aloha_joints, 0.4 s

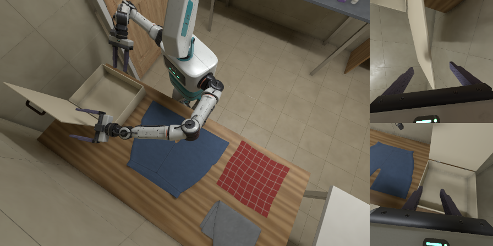R joints 129 78 -82 133 108 -83 34, 383 -227 293, 57 30 -77, 47 -88 0, 58. L joints 109 26 -109 71 42 10 82, 728 -18 365, 64 -76 0, 74 62 -26, 119. Torso joints 269. Base. Camera 478 530 1119, -20 -27 -94, -78 63 -1
[1.895, 0.461, -1.897, 1.234, 0.738, 0.169, 1.423, 0.93, 2.251, 1.358, -1.428, 2.323, 1.877, -1.445, 0.586, 0.45, 0.269, 0.000, 0.000, 0.000]

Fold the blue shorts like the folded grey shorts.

[2.017, 0.664, -2.047, 1.390, 0.683, 0.304, 1.485, 0.84, 2.251, 1.359, -1.428, 2.323, 1.877, -1.445, 0.586, 0.45, 0.269, 0.000, 0.000, 0.000]
